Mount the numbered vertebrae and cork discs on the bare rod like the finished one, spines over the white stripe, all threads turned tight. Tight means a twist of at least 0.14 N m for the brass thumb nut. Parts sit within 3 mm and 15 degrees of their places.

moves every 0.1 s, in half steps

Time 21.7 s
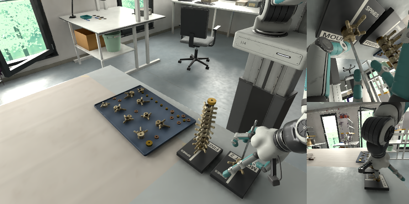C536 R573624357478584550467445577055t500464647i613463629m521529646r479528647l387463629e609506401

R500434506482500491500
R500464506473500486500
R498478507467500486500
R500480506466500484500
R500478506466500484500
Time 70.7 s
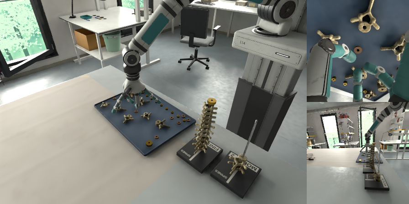C536 R476643446501600500470500595023t500481632i612464629m511516633r489515632l391465633e551512461

R503498500
Rl496499496
hold
hold
R502498499l498499498
hold
R502498499
Rl496499496
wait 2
R503518500l498499498
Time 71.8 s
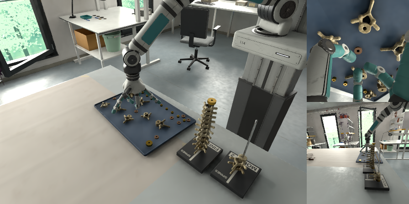C536 R476643445500600500469500595023t500481632i612464629m511516633r489515632l391465632e551512461

R503536500
R502540499
R500530500l496499496
R501526502
R503522500
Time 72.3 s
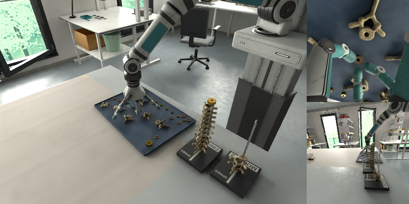C536 R476652445501600500469500595023t500481632i612464629m511516633r489515632l391465632e549519461

R503518500
R503512500
R501506502
Rt500501501m500499501r501500501
Rt500504501m498497501r503497501
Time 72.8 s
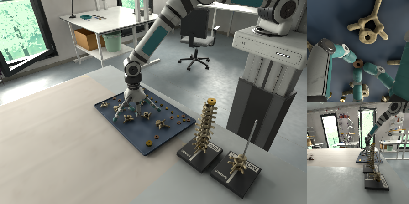C536 R476654445500600500469500595022t500481632i612464629m511515632r489515632l390465632e548521460

hold
Rt500504501m498497501r503497501
Rt500504501m498497501r503497501
Rt500500499m500499500r500500499l497499497
Rt500502498i498500502m499498498r501498498l499499499
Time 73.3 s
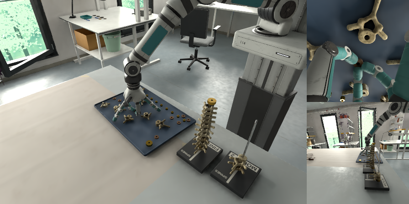C536 R476654445500600500469500595013t500486633i612464629m509512633r491512633l390465632e548521460

Ri496501504l501500501
Ri495502505m499499499r501499499l503501502
Ri494502505l504501503
Ri494502505l504501503
R504498502i494502505l506502505
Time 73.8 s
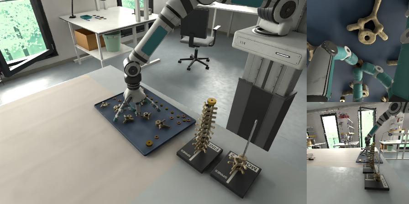C536 R476654445500600500469500595014t500486631i609465633m509512631r491512631l391465633e548521460

R504490502
R504480502i494502505m499498499r502498499l506502505
R504472502i495501504
R503468500t500502499i496501503m498498499r502497499l503501502
R501470502t500503498m498497498r502497498l503501502
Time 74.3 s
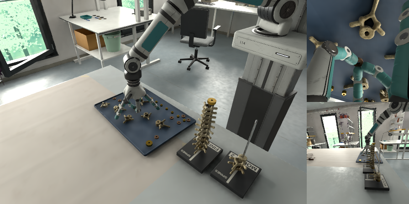C536 R476649445500600500469500595013t500486632i603467638m509512632r492512632l398467638e549517461

R501482502l504501502
Rt500504498i498501502m497497498l505501503
Ri497501502r503497498l505502503
Ri498501501l506502503
R504494499i499500500l505502503
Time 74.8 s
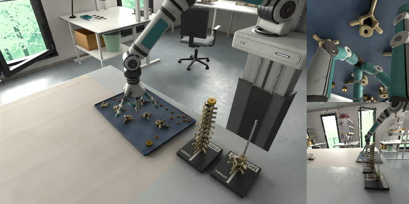C536 R476647445500600500469500595013t500486632i597469642m509512632r491512632l404469642e550515461

R510480494
R515462487r503497497l504501502
R525446479
R534436472500498500500
R545432460500494500500
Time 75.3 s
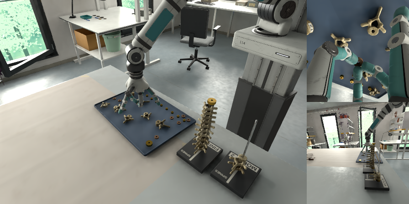C536 R480638442500600500469500595013t500486632i594469643m509512632r491512632l410471645e554505459

R555434451500488500500
R564436446500484500500
R567438443500484500500
R566438442499484498500
R566440442500482497500
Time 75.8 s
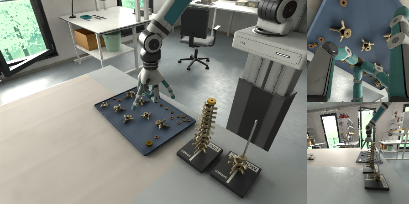C536 R498619426499600500456500590013t500486632i594469643m509512632r491512632l410471645e568487453

R566440442500482497500
R566440442500482500500
R566440442500482500500
R567440443499484498500
R565440443499484498500
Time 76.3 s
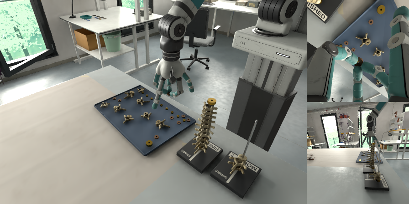C536 R516603409499600500442500581013t500486632i594469643m509512632r491512632l410471645e583474449

R565440443499482498500
R567440443500482497500
R569444442500482500500
R571454438500482500500
R574466435499482498500
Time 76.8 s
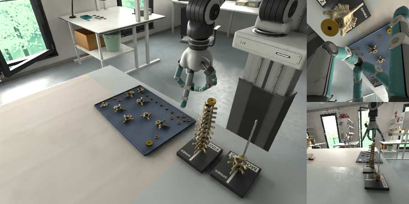C536 R534589392499600500429499570013t500486632i594469643m509512632r491512632l410471645e597467447

R575482434499482498500
R577496433499482498500
R578502432499480498500
R578504432500480500500
R575504437500482500500
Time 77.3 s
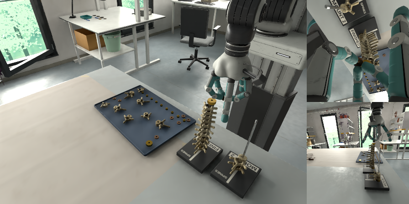C536 R555587373499600500417499556013t500486632i594469643m509512632r491512632l410471645e605466441

R570504441499484498500
R560504450499486498500
R551502458499488498500
R538500468499490498500
R527500480499494498500
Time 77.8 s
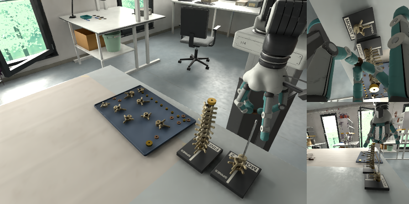C536 R570589360500600500411500546013t500486632i594469643m509512632r491512632l410471645e609469434

R515500490
hold
hold
hold
hold
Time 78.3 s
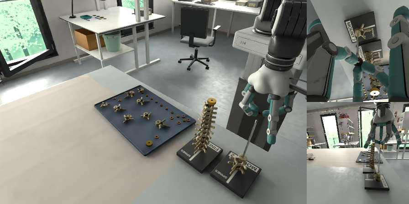C536 R572589357500600500411500545013t500486632i594469643m509512632r491512632l410471645e610469433

hold
R500496506
hold
R500498506
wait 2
R503508503
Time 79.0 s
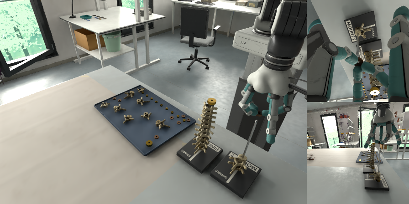C536 R572589358500600500411500545013t500486632i594469643m509512632r491512632l410471645e610469434

R506518500
R504520502500510500500
R501514502498524501500
R501508504498544501500
R501504504500560500500
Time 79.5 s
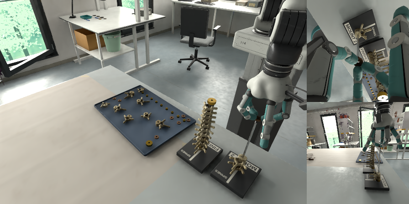C536 R573593358500600500420500560013t500486632i594469643m509512632r491512632l410471645e609470432

R503504503500566500500
R501504502500568500500
R500504503500564500500
R500504503500556500500
R500502503500534500500
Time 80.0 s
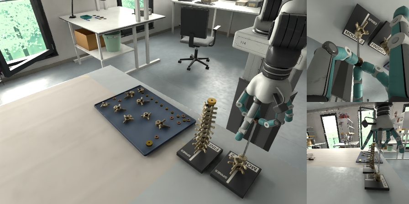C536 R573595358500600500463500593013t500486632i594469643m509512632r492512632l410471645e609471431

hold
R501498504
hold
hold
R501502502
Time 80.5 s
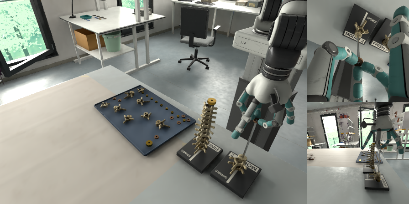C536 R573595358500600500473500596013t500486632i594469643m509512632r492512632l410471645e609471431

R500510503500500497500
R500516503504500489500
R500520503508500478500
R498530504510500471500
R497540503510500468500
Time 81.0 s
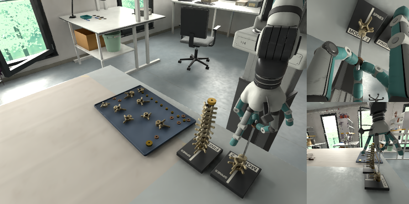C536 R573600358514599505473499596013t500486632i594469643m509512632r492512632l410471645e603477426

R498546504511500467500
R500550503511500467500
R500552503511500470500
R500554503510500471500
R500558503508500475500r501498499l501500500
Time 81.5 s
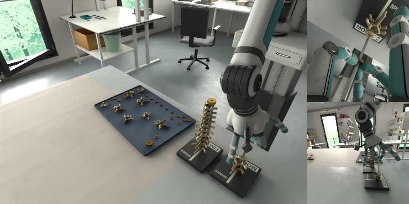C536 R573614358542589515472497596011t500487632i594469643m508513632r493510631l410471645e591495415

R500562503507500481500m497496497
R501562504504500489500
R501562504
R503546503
R504526505
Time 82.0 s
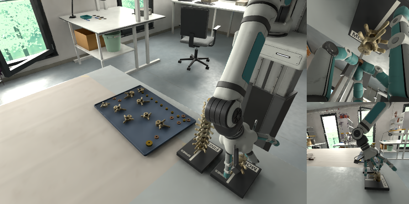C536 R573630358551584519471496596011t500487632i594469643m508513632r493510631l411471645e585510410

hold
R503502503
hold
R503498503
R500498503500500500500
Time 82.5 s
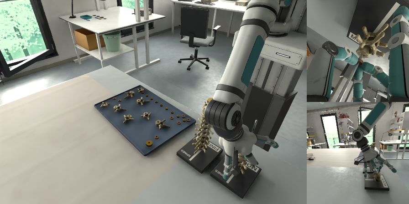C536 R573631358551584518472496596011t500486632i594469643m508513632r493510631l411471645e585511410

hold
hold
hold
Rm498495497r501499500
Rt500502499i502499499m499498499
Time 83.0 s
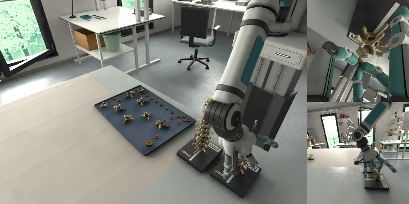C536 R573631358551584518472496596011t500486632i594469644m508513632r493510631l411471645e585512410

Rt500499500i501500500m499500500r500500499
Rm500501500r499500500
Rr499501500
Rt500498500m501502500r499501500
Rt500497500i503499498m502502500r498502500l497499499
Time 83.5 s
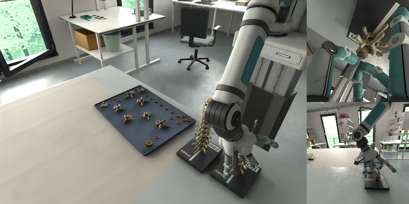C536 R573631358551584518472496596014t500485632i593470644m508514632r492511631l411471645e585511410

Rt500495500i505498497m503503500r497504500l496499498
Ri506498496l494498497
Ri512496491r498503501l487496492
Ri508497494r498502501l487496492
R503490503i512496490m501500500l487496491
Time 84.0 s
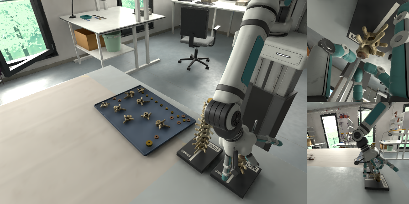C536 R573631358551584518472496596022t500480632i600467640m511516632r489515632l398466637e585511410

R503478503i510497492r499501501l490497492
R503464503i508498493l492498493
R501452504l494498495
R501446504498500504500
R500444503496500511500
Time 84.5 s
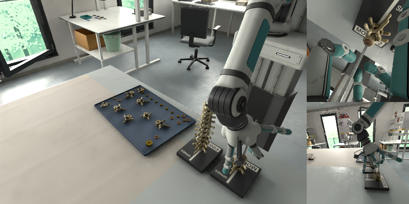C536 R573622358550585518472497596023t500480632i604466637m512516632r488516632l388463629e587504412

R503454503494500518500i505498496
R504470505491500526500
R504482505489500530500
R504484502487500532500i504499496
R503484503487500532500i504499496
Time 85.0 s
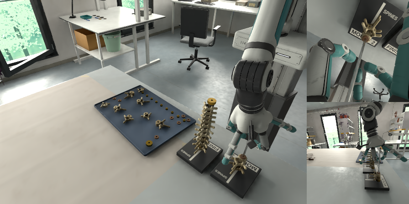C536 R573614358525596509473499596023t500480632i609465633m512516632r488516632l387463629e596488418

R504484505490500532500
R504486505490500532500i502499498
R503486503489500533500
R503488503491500523500
hold
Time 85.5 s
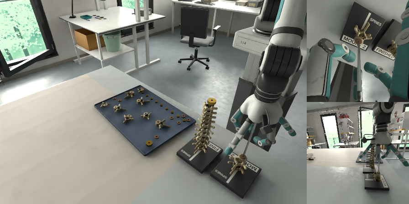C536 R573611358500600500473500596023t500480632i608465634m512516632r488516632l387463629e605478424

R500498503500500503500i504499496
hold
Ri503499498
hold
Ri504499496
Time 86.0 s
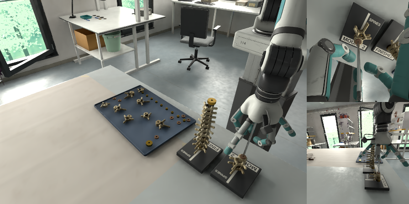C536 R573611358500600500473500596023t500480632i610464632m512516632r488516632l387463629e605478424

Rt500499501m500501501r499501501
Rt500490508i503499497m506508508r494509508
Rt500469517m519526517r481527517
Rt500448516m530541516r470541516
Rt500446508m535548507r465548507
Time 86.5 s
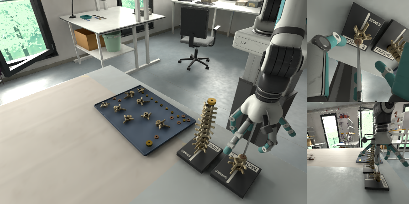C536 R573611358500600500473500596096t500442650i613464629m533545650r467545650l387463629e605478424

Rt500458499m525535499r475535499
Rt500477496m515520496r485520496
Rm506508497
hold
Rt500498499
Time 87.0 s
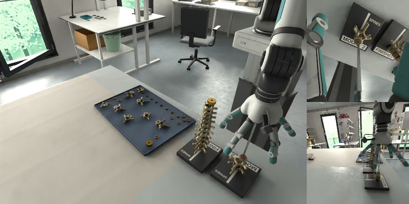C536 R573611358500600500473500596158t500410647i613463629m553572647r447572647l387463629e605478424

R500496503t500501500r500500499
R500482503t500509500m498497500r503497500
R501462504t500513500m495494500r505494500
R501440504t500511500m494492500r506492500
R501424504t500508499m494492499r506492499
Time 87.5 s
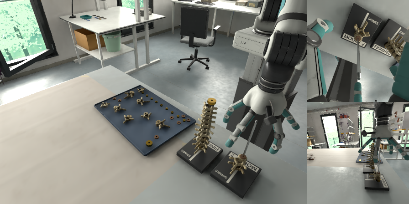C536 R573602358500600500473500596143t500423647i613463629m548566647r453565647l387463629e607474427

R498410504t500506499m494492499r506492499
R498400507t500505500m494491500r506492500
R479422531500498500500t500504500m494491500r506492500
R451460562500496500500t500505500m493491500r506491500
R433488582502496499500t500506500m493491500r507491500
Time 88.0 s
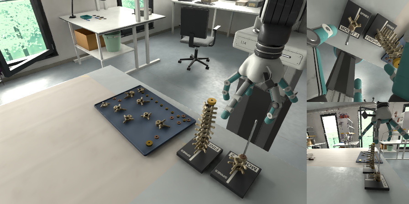C536 R568584364500600500472500596120t500430646i613463629m539554647r461554647l387463629e610466439

R430496588500496500500t500507500m493491500r507491500
R431498586500496500500t500508500m493490500r507491500
R434498587500496500500t500508500m493490500r507490500
R434500587501496502500t500508500m493490500r507490500
R433500588501496502500t500508500m493490500r507490500
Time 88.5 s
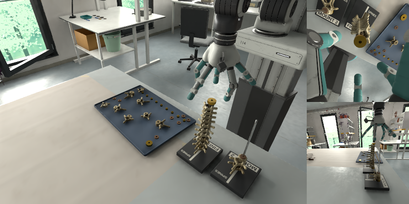C536 R547584389500600500468500595087t500442646i613463629m528539647r471539647l387463629e605463449

R431500586500496500500t500509500m493490500r507490500
R431500586500496500500t500510500m493490500r507490500
R433512585501494502500t500510500m493491500r507491500
R435526584t500511500m497496500r503495500
R438538581501496502500t500511500m497496500r503496500
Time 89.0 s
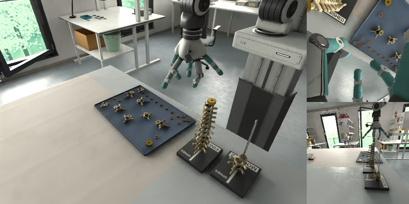C536 R530587410500600500464501593059t500455647i613463629m520528647r480528647l387463629e598464455

R438544578501496502500t500512500
R439548577500496500500t500502499m497496499r503496499
R441548576500496500500t500501500m500499500r501499500
R441548579501496502500t500501500
R441548579501496502500t500504500m501501500r499501500
